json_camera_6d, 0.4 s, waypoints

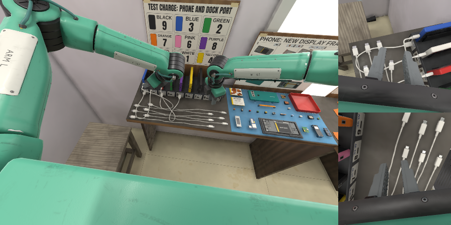R 224 -64 704, 15 54 83, 28 78 -56, 22. L -103 -141 650, -59 12 80, 53 -69 49, 28. Base. Camera 630, 0 -59 -81
{"right": {"position": [0.224, -0.064, 0.704], "rotation": [0.947, -0.319, 0.036, 0.283, 0.778, -0.560], "gripper": 0.022}, "left": {"position": [-0.103, -0.141, 0.650], "rotation": [-0.605, -0.718, -0.344, 0.533, -0.686, 0.495], "gripper": 0.028}, "base": [0.000, 0.000, 0.000]}

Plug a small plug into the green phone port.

{"right": {"position": [0.276, -0.036, 0.718], "rotation": [0.746, -0.336, -0.575, -0.100, 0.797, -0.596], "gripper": 0.022}, "left": {"position": [-0.104, -0.115, 0.680], "rotation": [-0.627, -0.687, -0.367, 0.477, -0.711, 0.516], "gripper": 0.028}, "base": [0.000, 0.000, 0.000]}
